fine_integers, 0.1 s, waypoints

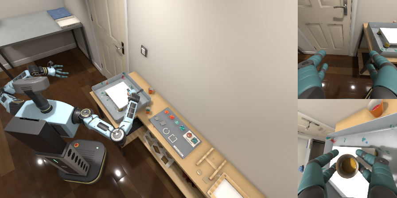R 419 -491 142, 77 19 -61, -40 -61 -69, 38, tips 19 -27 131, 19 27 131, -19 28 131, -19 -28 131. L 508 137 197, 64 -57 -52, -67 -74 0, 100, tips 19 58 131, 19 -58 131, -19 -58 131, -19 58 131. Base. Camera -420 -643 1174, 61 0 -79, 11 -99 8
41926,-49136,14202,-22273,9602,-9442,3796,1857,-2725,13116,1857,2692,13129,-1857,2780,13098,-1857,-2817,13110,50825,13718,19726,23038,-8833,13035,9970,1857,5814,13080,1857,-5776,13111,-1857,-5778,13142,-1857,5798,13120,0,0,0

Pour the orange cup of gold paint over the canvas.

41800,-49461,13955,-20132,9759,-8899,3758,1857,-2738,13119,1857,2714,13145,-1857,1885,12903,-1857,-1915,12909,50847,13742,19713,23004,-8903,13001,9996,1857,5818,13076,1857,-5811,13102,-1857,-5787,13135,-1857,5810,13112,0,6,5
